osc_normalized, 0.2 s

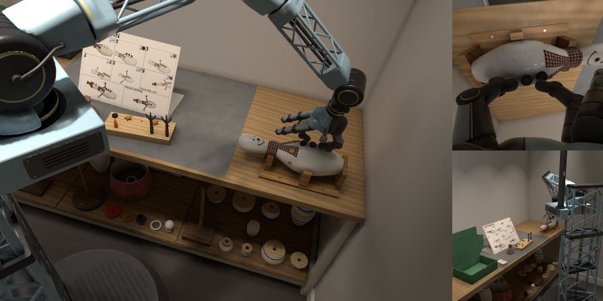R 843 -179 161, 6 19 -98, -49 86 14, 30, tips 0 -30 160, 30 124 157, 0 24 160, -30 124 157. Base. Camera 23 -619 961, 48 51 -71, 79 -61 10

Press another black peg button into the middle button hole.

[-0.004, 0.004, 0.015, -0.138, -0.086, -0.006, 0.72, 0.000, 0.031, -0.009, 0.000, 0.000, 0.000, 0.000, -0.028, -0.005, 0.000, 0.000, 0.000, 0.000, 0.000, 0.000]
